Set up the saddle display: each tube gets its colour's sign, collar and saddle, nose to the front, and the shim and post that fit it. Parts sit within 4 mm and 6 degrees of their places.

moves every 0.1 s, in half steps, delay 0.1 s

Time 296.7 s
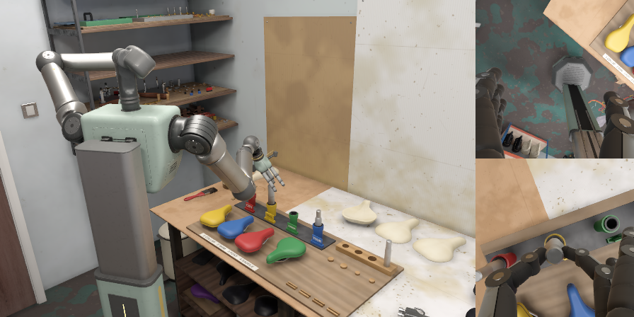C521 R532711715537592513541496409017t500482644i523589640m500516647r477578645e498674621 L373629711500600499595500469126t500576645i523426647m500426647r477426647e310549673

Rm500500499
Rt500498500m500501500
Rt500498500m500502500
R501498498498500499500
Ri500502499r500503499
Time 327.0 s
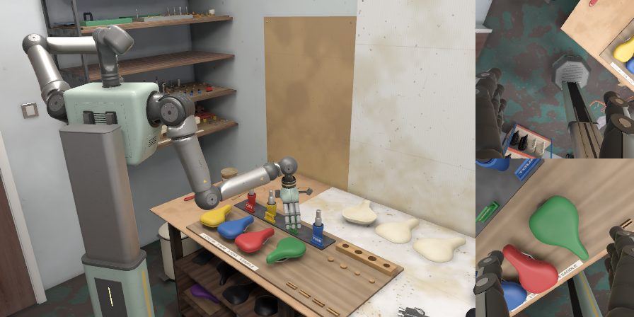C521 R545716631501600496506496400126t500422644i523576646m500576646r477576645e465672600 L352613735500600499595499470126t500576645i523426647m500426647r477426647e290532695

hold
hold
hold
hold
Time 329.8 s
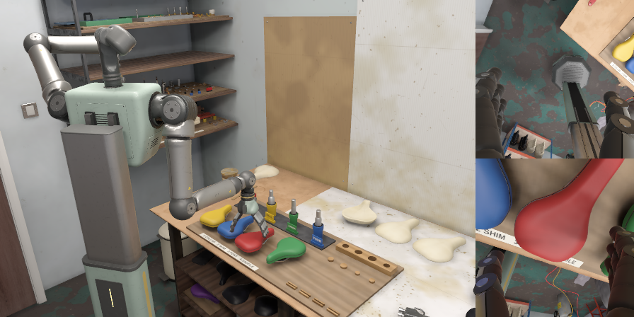C521 R502737644498599484595497470126t500422644i523576646m500576646r477576645e442673587 L354612734500600499595500470126t500576645i523426647m500426647r477426647e291533695

hold
R499518502
R497538505
R498550503
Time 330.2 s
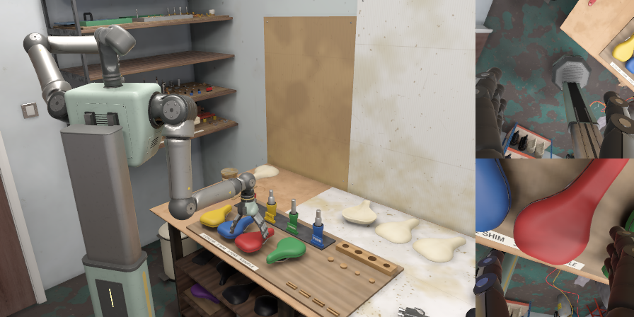C521 R501740644498599484595497470126t500422644i523576646m500576646r477576645e441673587 L354612734500600500595500470126t500576645i523426647m500426647r477426647e291533695

R500552500
R499538497
R499522497
hold
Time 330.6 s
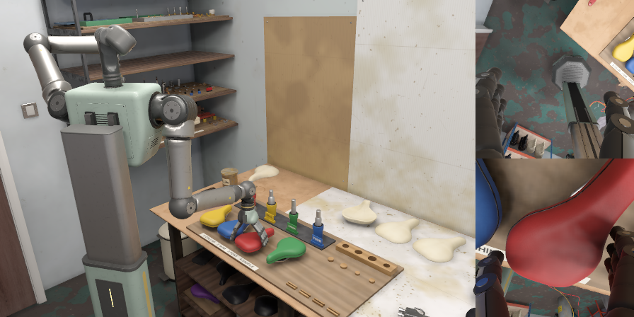C521 R501749644498599484595497470126t500422644i523576646m500576646r477576645e441673590 L354612734500600499595500470126t500576645i523426647m500426647r477426647e291533695

hold
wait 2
Rt500504501i500495501m500497501r500497501
Rt500506501i500493501m500495501r500496501
R501500498t500505501i500495501
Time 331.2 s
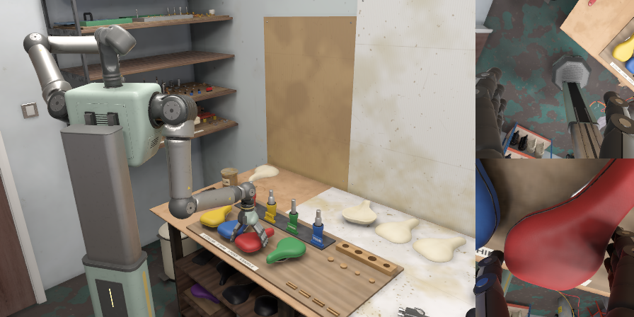C521 R501750644498599484595497470126t500424644i523573646m500575646r477575646e441673590 L354612734500600499595500470126t500576645i523426647m500426647r477426647e291533695

Rt500505501i500496500m500495501r500495501
Rt500504500i500496500m500495500r500494500
Rt500504500i500496500m500495500
Rt500499500i500501500m500501500r500496500
Rr500495500
R498498499r500495500
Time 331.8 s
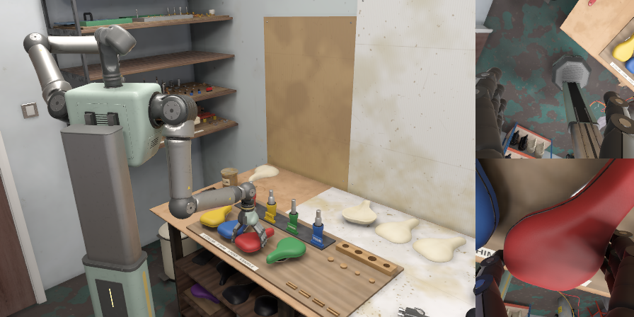C521 R501750644498599484595497470123t500428644i523568647m500569647r477566647e441673590 L354612734500600499595500470126t500576645i523426647m500426647r477426647e291533695

Rt500510503i500495501m500494501r500497501
R498500499498500499500t500521504i500489502m500489502r500494502
Rt500528505i500486503m500486503r500489503
R501498498500500500500t500525504r500487503
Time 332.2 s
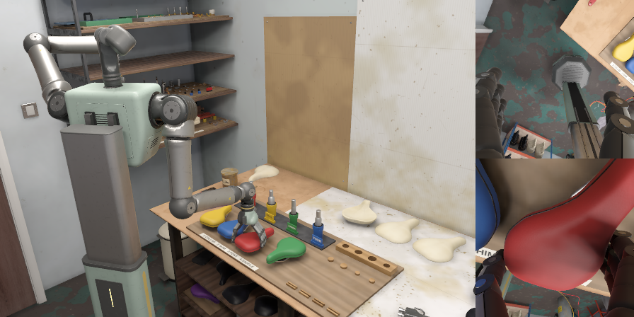C521 R501750644499599483595496470119t500431645i523567647m500567647r477565647e441673590 L354612734500600499595500470126t500576645i523426647m500426647r477426647e291533695

Ri500487503m500487503r500486503
hold
hold
R499476497
R499452497500498500500
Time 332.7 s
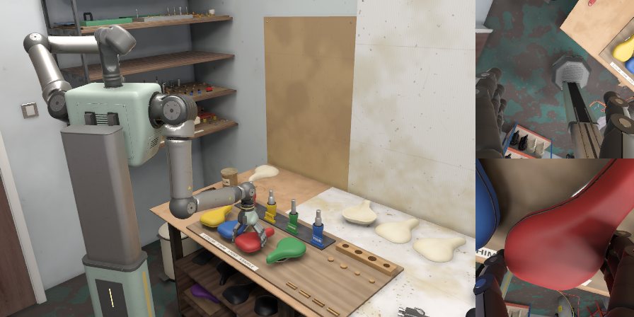C521 R501750644498599484595497470118t500431646i523567647m500567647r477565647e441673590 L354612734500600499595500470126t500576645i523426647m500426647r477426647e291533695

R500444500500486500500
R500446504500472500500
R499450513500466500500
R501454522500464500500
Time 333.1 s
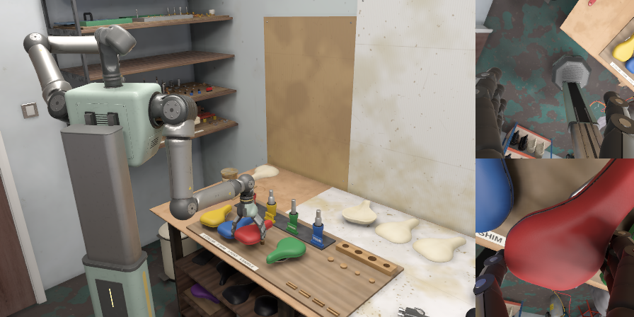C521 R501741645500599483597497477118t500431646i523567647m500567647r477565647e442672587 L354612734500600499595500470126t500576645i523426647m500426647r477426647e291533695

R504460528500464500500
R504464533500464500500
R503470537500464500500
R504474540500464500500
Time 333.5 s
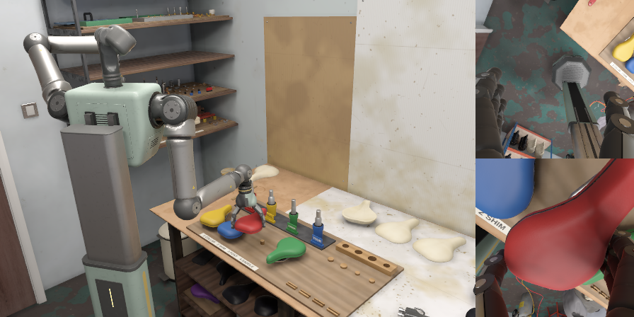C521 R502730651505599484600497508118t500431646i523567647m500567647r477565647e446673587 L354612734500600499595500470126t500576645i523426647m500426647r477426647e291533695

R505476543502464501500
R504478544503464499500
R504482544501464498500
R506484545500464500500
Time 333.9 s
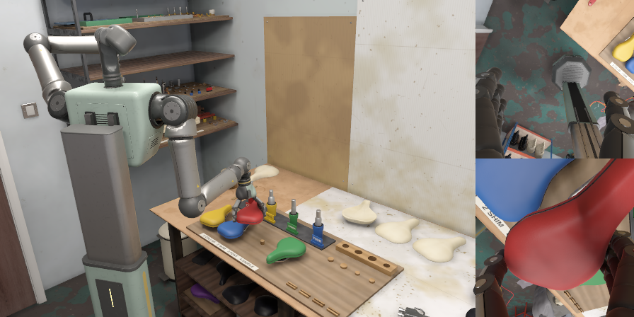C521 R503726660508599486595497532118t500431646i523567647m500567647r477565647e450673592 L354612734500600499595500470126t500576645i523426647m500426647r477426647e291533695

R504486544502464501500
R506486545502464501500
R506486545500464500500
R506486545501464498500
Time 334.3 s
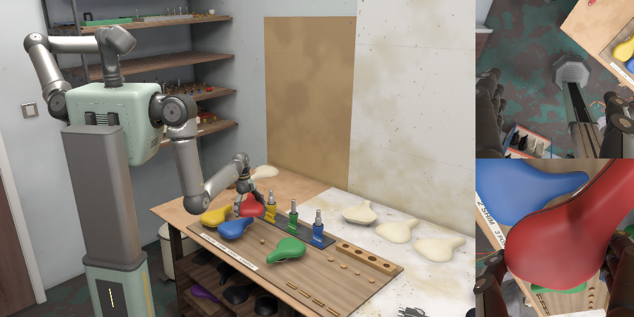C521 R504723671512599489580497560118t500431646i523567647m500567647r477565647e453674599 L354612734500600499595500470126t500576645i523426647m500426647r477426647e291533695

R504488544501464498500t500523503i500486502m500486502
R504488544500464500500
R506486545502464501500
R506486545502464501500
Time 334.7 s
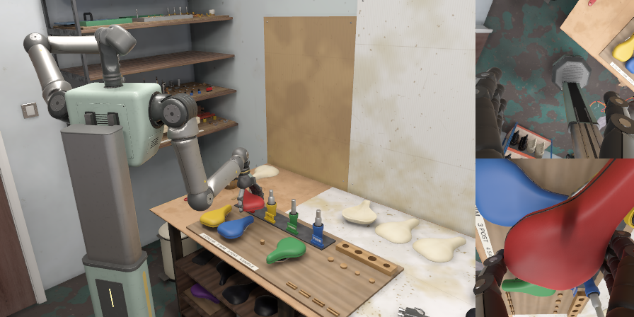C521 R506721682515599493560497580118t500431645i523566647m500566647r477564647e457674606 L354612734500600499595500470126t500576645i523426647m500426647r477426647e291533695

R506486545501464498500
R507488544501466498500
R507486544502464501500
R505486543502464501500
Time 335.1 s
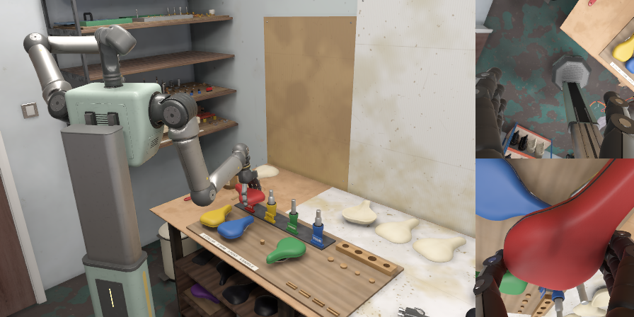C521 R507718693516599497536497593118t500431645i523566647m500566647r477564647e459673614 L354612734500600499595500470126t500576645i523426647m500426647r477426647e291533695

R506486545501464498500
R506486545501464498500
R507486546500464500500
R506488545500464500500
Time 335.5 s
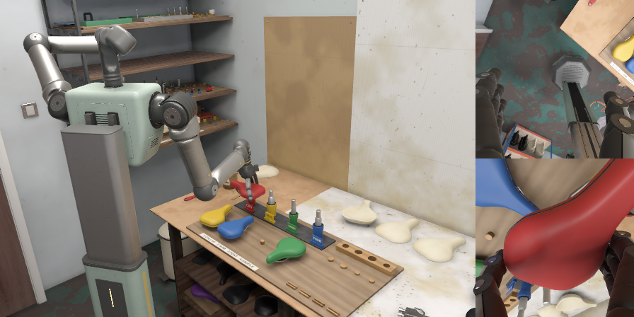C521 R508716703516599502508497600118t500431645i523566647m500566647r477564647e461672622 L354612734500600499595500470126t500576645i523426647m500426647r477426647e291533695

R507486544500464500500
R507486544502464501500
R506486545502464501500
R506486545500464500500i500488503m500487503r500488502
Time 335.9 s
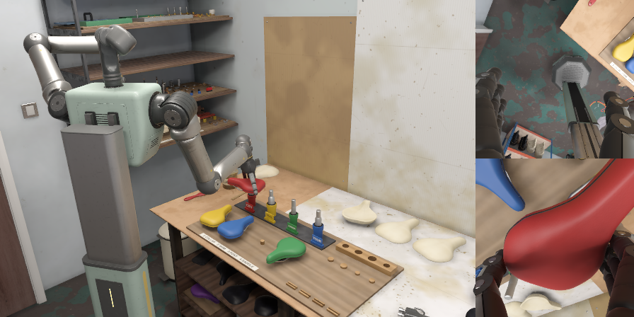C521 R510714712515599505484497599118t500431645i523566647m500566647r477564647e463669631 L354612734500600499595500470126t500576645i523426647m500426647r477426647e291533695

R507486544501464498500
R506486545501464498500
R507488544500464500500
R508488545502464501500
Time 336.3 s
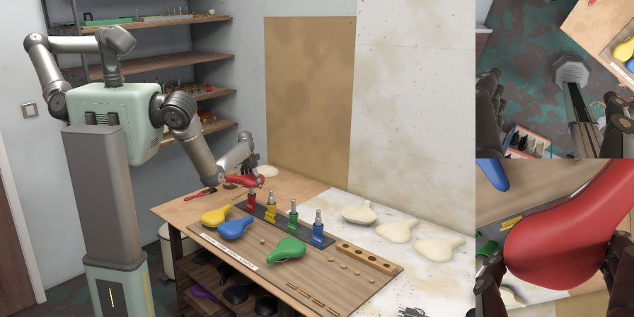C521 R511712724513599510454497589118t500431645i523566647m500567647r477564647e467665640 L354612734500600499595500470126t500576645i523426647m500426647r477426647e290533695

R507486546502464501500
R507488544500464500500
R505490543500464500500
R505492538500464500500
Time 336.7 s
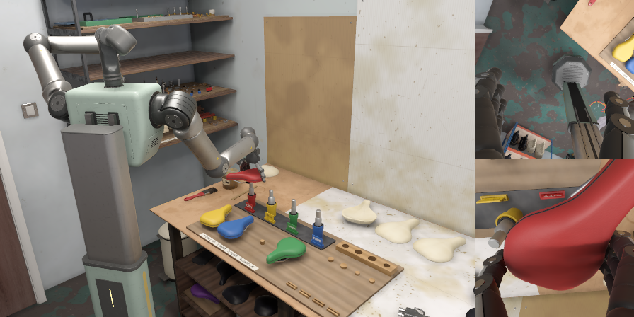C521 R513710735509599513431497572118t500431645i523566647m500567647r477564647e472659649 L354612734500600500595500470126t500576645i523426647m500426647r477426647e290533695

R506492534500464500500e537458536
R504494528500464500500
R506496522502464501500
R503498518502464501500
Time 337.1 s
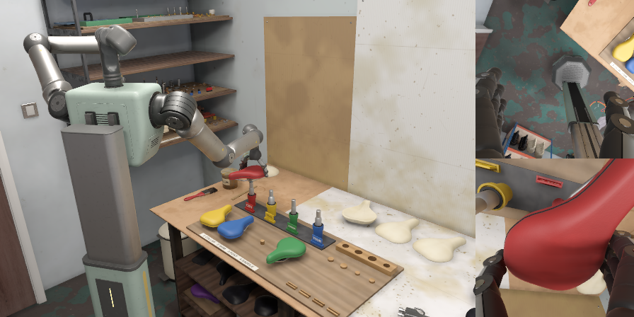C521 R514709743505599514413498550118t500431645i523566647m500567647r477564647e478650656 L354612734500600499595500470126t500576645i523426647m500426647r477426647e290533695

R503502514501464498500
R502502508501466498500
R500500504500478500500
R500498500
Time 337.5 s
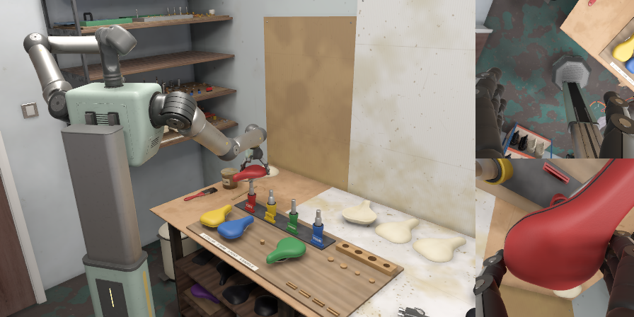C521 R515710747502599516404498528118t500431645i523566647m500567647r477564647e483645659 L354612734500600500595500470126t500576645i523426647m500426647r477426647e290533694

hold
hold
hold
hold
R496496495
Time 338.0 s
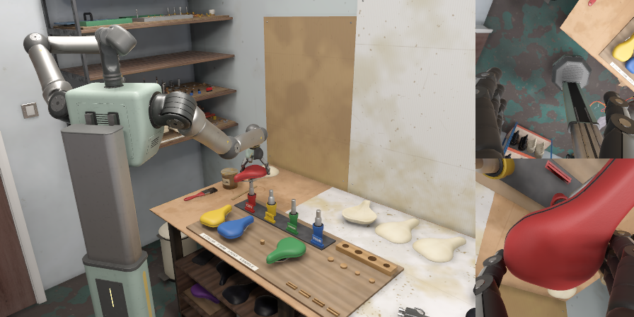C521 R515711747501599516402498522118t500431645i523566647m500567647r477564647e484644660 L354612734500600499595500470126t500576645i523426647m500426647r477426647e290533694

hold
hold
hold
R497496498499500502500t500523504i500487503m500485503
R498500499496502502500
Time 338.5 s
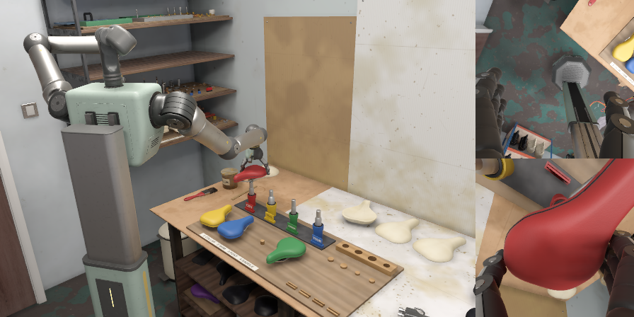C521 R515711747501599516402497522118t500431645i523566647m500567647r477564647e484644659 L354612734500600499595500470126t500576645i523426647m500426647r477426647e290533694

R498502499
R499502497
R498504496
R498506496
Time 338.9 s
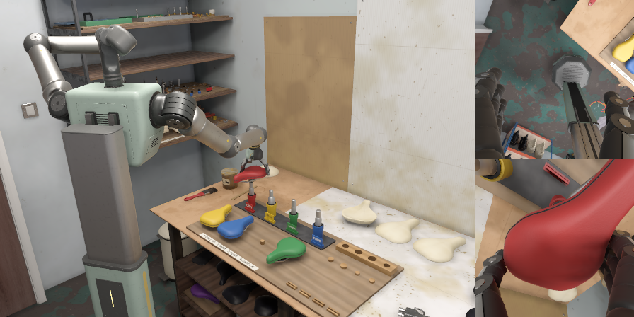C521 R515712748500599514403497523118t500431645i523566647m500566647r477564647e484643661 L354612734500600499595500470126t500576645i523426647m500426647r477426647e290533694

R498508496
R499506497
R499506497
R498508496
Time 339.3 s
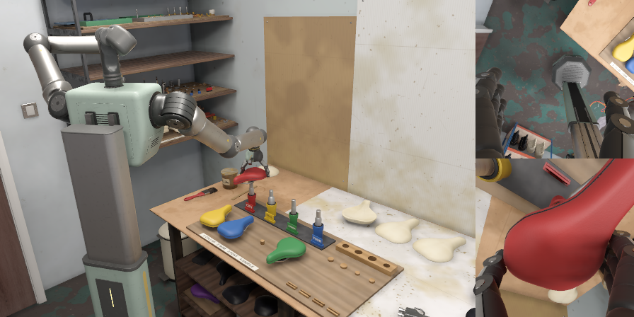C521 R515714748500599514403497523118t500431645i523566647m500566647r477564647e484643661 L354612734500600499595500470126t500576645i523426647m500426647r477426647e290533694

R498508496
R498508496
R499506497
R498506496
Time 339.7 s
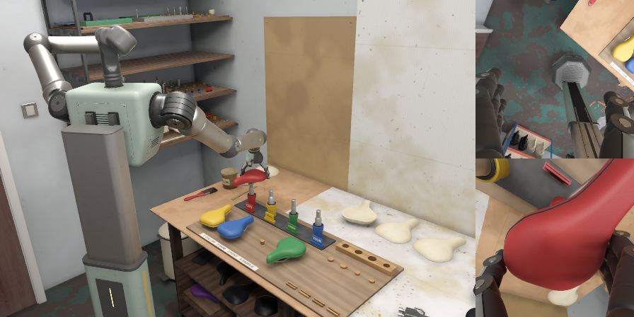C521 R514717748500599514403497523118t500431645i523566647m500566647r477564647e484643660 L354612734500600499595500470126t500576645i523426647m500426647r477426647e290533694

R498506496
R498508496
R499504497
hold
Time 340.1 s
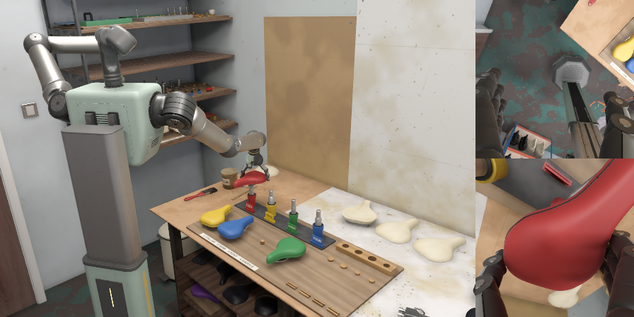C521 R514719747500599514403497523118t500431645i523566647m500566647r477564647e484642661 L354612734500600499595500470126t500576645i523426647m500426647r477426647e290533694

hold
R498496496
hold
R498498496
R498502496
R500506496502498501500
R500506496
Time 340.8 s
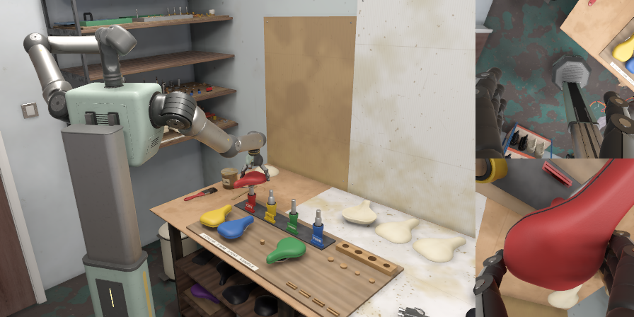C521 R514720748500599514403497523118t500431645i523566647m500566647r477564647e484642661 L354612734500600499595500470126t500576645i523426647m500426647r477426647e290533694

hold
hold
R499506495
hold
Rt500515503i500492501m500490502r500493501
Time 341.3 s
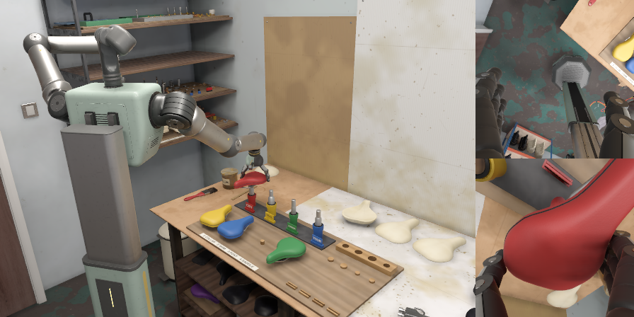C521 R515720748500599515402496522118t500431645i523566647m500566647r477564647e485642661 L354612734500600500595500470126t500576645i523426647m500426647r477426647e290533695

R499500495t500503501i500498501m500498501r500498501
R499496495t500499500i500501500m500501500r500501500
hold
Rm500501500r500501500
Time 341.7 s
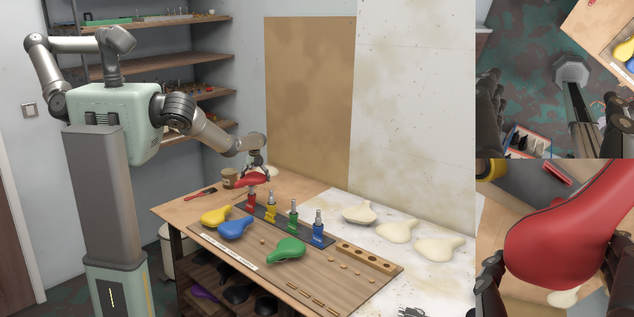C521 R515720748499599515402496522122t500428644i523567647m500568647r477566647e485642661 L354612734500600499595500470126t500576645i523426647m500426647r477426647e290533695

Rt500500501i500501500
Rt500497500i500504500m500504500r500504500
Rt500494500i500509499m500507499r500508500
R500496496t500494499i500507499r500508499
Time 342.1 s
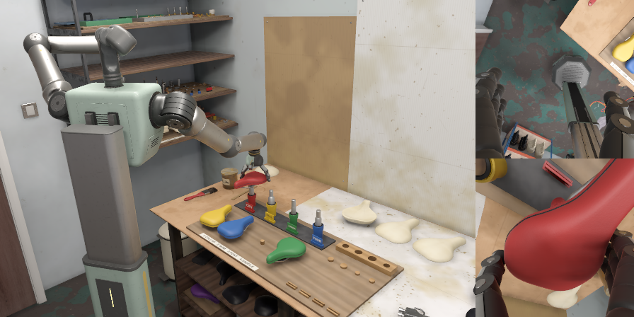C521 R514720747500599515402496522126t500426645i523571647m500571647r477569647e485642660 L354612734500600500595500470126t500576645i523426647m500426647r477426647e290533694

R500494496t500497499
R499486497i500500499r500502499
R497468498
R493454496500504500500
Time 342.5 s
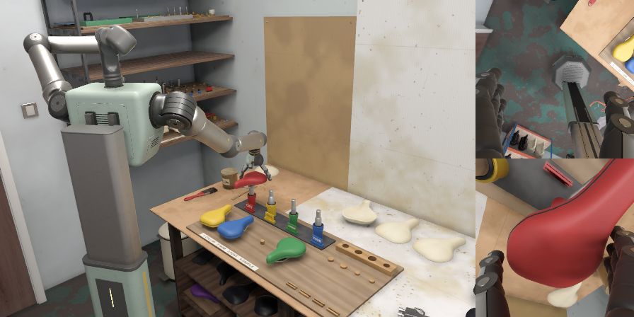C521 R515719747500599515403496522126t500422644i523576646m500576646r477575646e485642660 L354612734500600499595500470126t500576645i523426647m500426647r477426647e290533695

R484456488500514500500i500501500
R476464478499524502500i500501500
R470476473499532502500
R466488471497536501500
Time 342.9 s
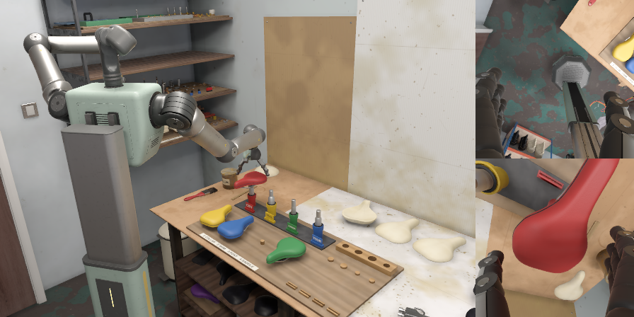C521 R511710745501599514406496534126t500422644i523576645m500576646r477576646e481647658 L354612734500600499595500470126t500576645i523426647m500426647r477426647e290533695

R466494468497538501500
R466496471499538502500
R465498470499536502500
R465496470497536501500
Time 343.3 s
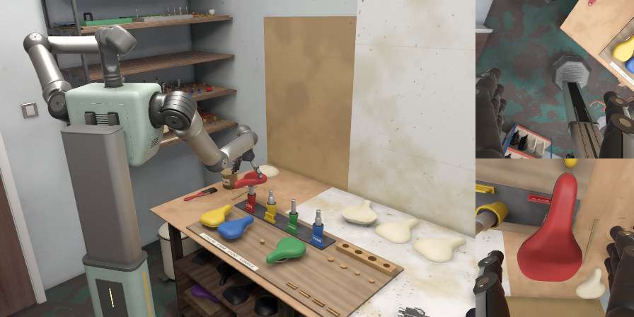C521 R504709738504599512420496560126t500422644i523576645m500576646r477576646e470656654 L354612734500600499595500470126t500576645i523426647m500426647r477426647e290533695

R466496468497536501500
R466498471499536502500
R466500471499536502500
R465498470499536502500
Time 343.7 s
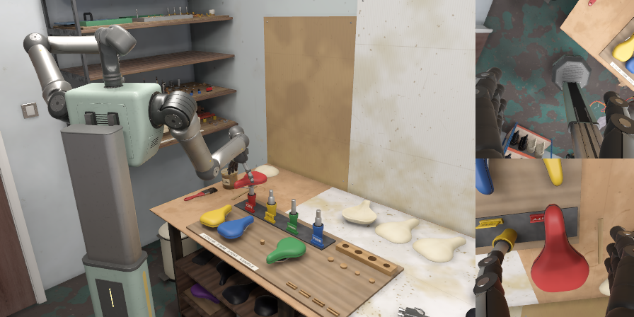C521 R496709732507599510440496580126t500422644i523576645m500576646r477576646e461662648 L354612734500600499595500470126t500576645i523426647m500426647r477426647e290533695

R466498468499536502500
R467500469499536502500
R466500471499538502500
R466498471499536502500
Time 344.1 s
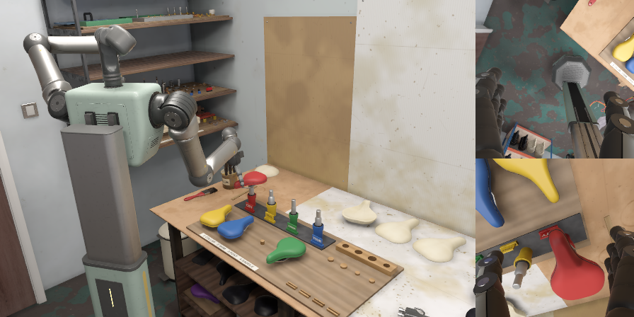C521 R489709725508599507465497593126t500422644i523576645m500576646r477576646e454666642 L354612734500600499595500470126t500576645i523426647m500426647r477426647e290533695

R466498471501536503500
R467500469501536503500
R467500469499536502500
R467500469499536502500
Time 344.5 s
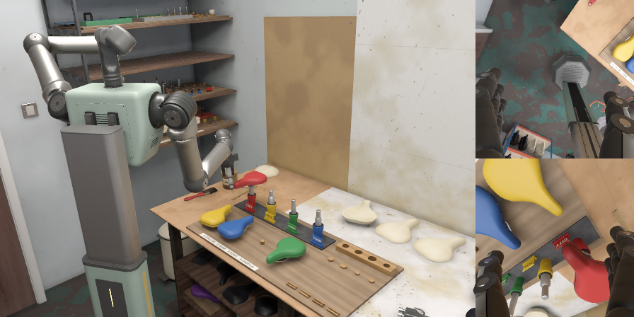C521 R482709720508600505489496599126t500422644i523576645m500576646r477576646e449669636 L354612734500600499595500470126t500576645i523426647m500426647r477426647e291533695

R467502469501536503500
R468504472501536503500
R468506472501538503500
R469508470501536503500
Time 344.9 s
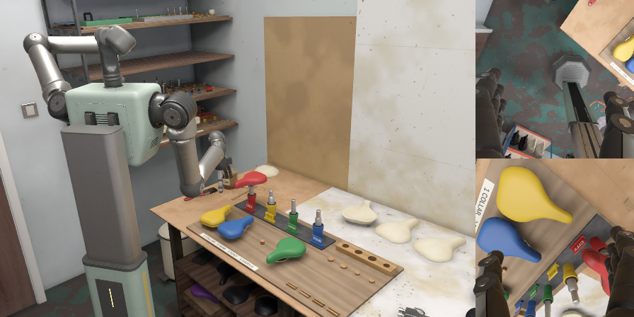C521 R474709713508600502521496598126t500422644i523576645m500576646r477576646e446672629 L354612734500600499595500470126t500576645i523426647m500426647r477426647e291533695

R469512470501536503500
R471514471501536503500
R472518474501536503500
R473522475501536503500
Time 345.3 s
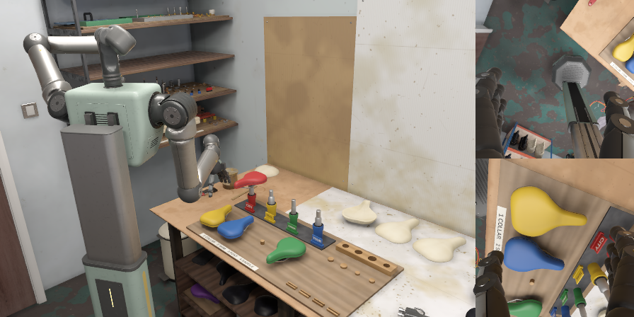C521 R467712707507600501547496588126t500422644i523576645m500576646r477576646e445673622 L354612734500600499595500470126t500576645i523426647m500426647r477426647e291533695

R475526476501536503500
R478530478502536501500
R482532480502536501500
R484536484501536503500
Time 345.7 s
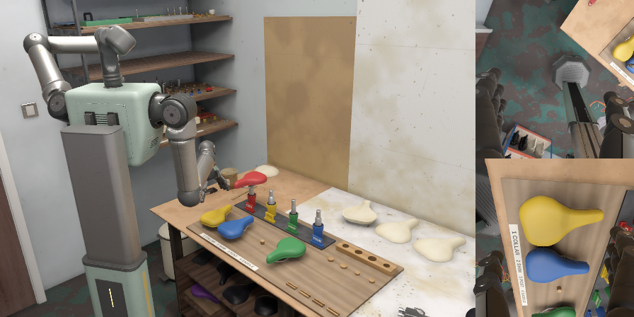C521 R462719702506600499570496571126t500422644i523576645m500576646r477576646e446674615 L354612734500600499595500470126t500576645i523426647m500426647r477426647e291533695

R487538487502536504500
R490536489503536502500
R493534491502536501500
R495532492502536501500
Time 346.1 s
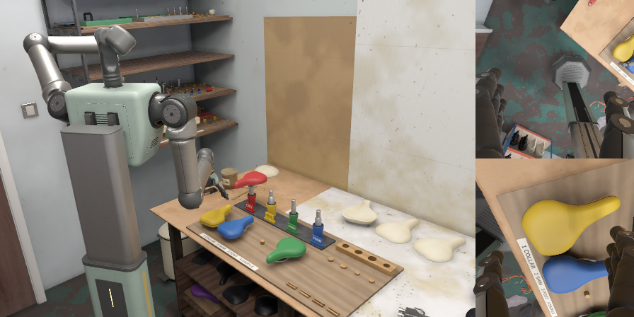C521 R459727700505600499587496549126t500422644i523576645m500576646r477576646e447675611 L354612734500600499595500470126t500576645i523426647m500426647r477426647e291533695

R499526495502536501500
R499522497502536501500
R499520497503536499500
R499518497503536499500
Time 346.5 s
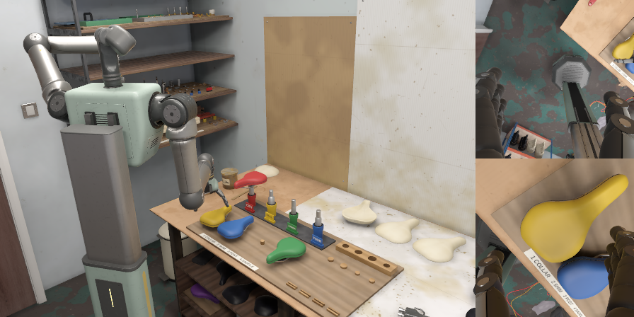C521 R458733699504600499597496523126t500422644i523576645m500576646r477576646e448675610 L354612734500600499595500470126t500576645i523426647m500426647r477426647e291533695

R500514496502538501500
R501510498503532502500
R501506498502516501500
R501500498500504500500
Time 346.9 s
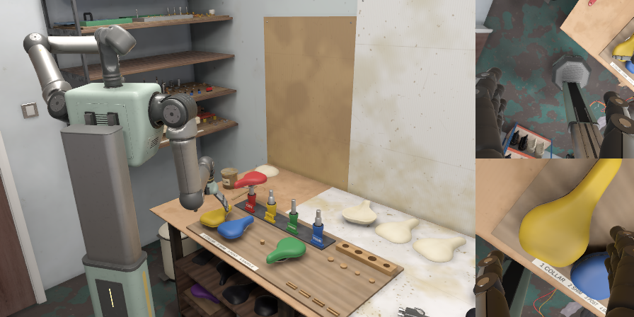C521 R458736699504600500600496499126t500422644i523576645m500576646r477576646e448675609 L354612734500600499595500470126t500576645i523426647m500426647r477426647e291533695

R501498498
hold
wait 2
R504500498
hold
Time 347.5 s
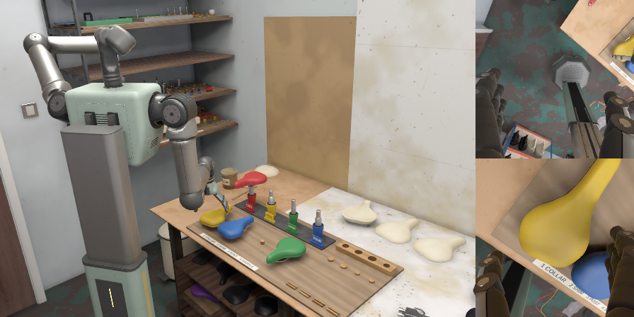C521 R458736699504600500600496498126t500422644i523576645m500576646r477576646e448675609 L354612734500600499595500470126t500576645i523426647m500426647r477426647e291533695

hold
R502518501
R503540502
R503552499
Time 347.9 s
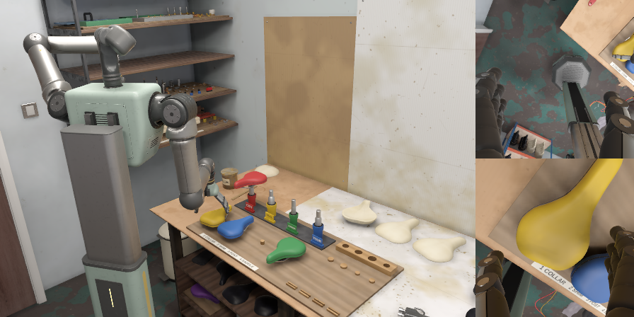C521 R459739699504600499600496498126t500422644i523576645m500576646r477576646e448675610 L354612734500600499595500470126t500576645i523426647m500426647r477426647e291533695

R501554498500500500500
R501540498
R499524497
R499508497
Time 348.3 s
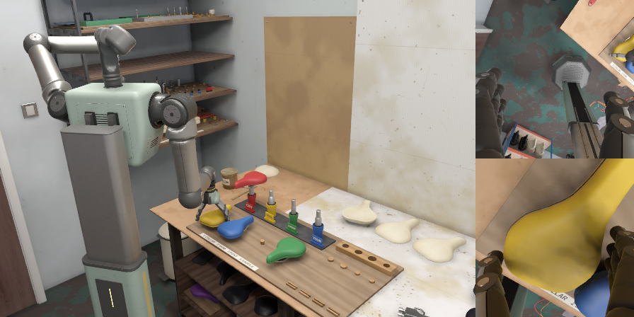C521 R459749699503600499600497498126t500422644i523576645m500576646r477576646e447675612 L354612734500600499595500470126t500576645i523426647m500426647r477426647e291533695

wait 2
Rt500505501i500496501m500496501r500496501
Rt500506501i500494501m500494501r500494501
Ri500496501m500495501r500496501
Rt500503500i500496500m500495500r500495500
Rt500499500i500495500m500496500r500495500
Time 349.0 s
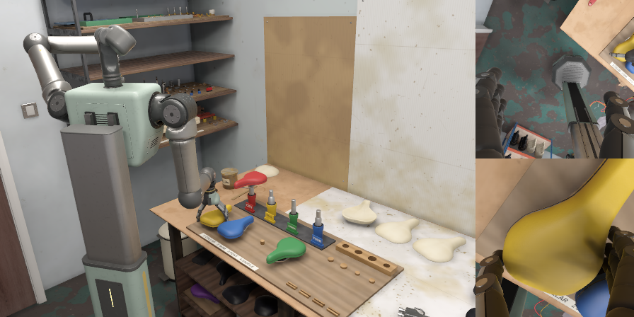C521 R459750699503600499600496498124t500428645i523571647m500569647r477570647e447675612 L354612734500600499595500470126t500576645i523426647m500426647r477426647e291533695

Rt500499500i500495500m500496500
Ri500495500m500501500r500496500
Ri500495500r500496500
Ri500499500r500496500
Ri500501500r500496500
Rt500507503i500497501m500497501r500499501
Rt500517505i500491502m500493502r500494502
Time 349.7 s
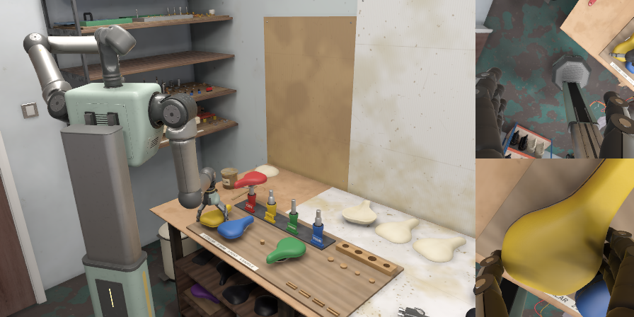C521 R459750699503600499600497498126t500425644i523565646m500569647r477563647e447675611 L354612734500600499595500470126t500576645i523426647m500426647r477426647e291533695

Rt500525505i500487502m500488502r500489502
R501500498t500525505i500485502m500488502r500486502
Rt500524504i500484502r500485502
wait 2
R501476498
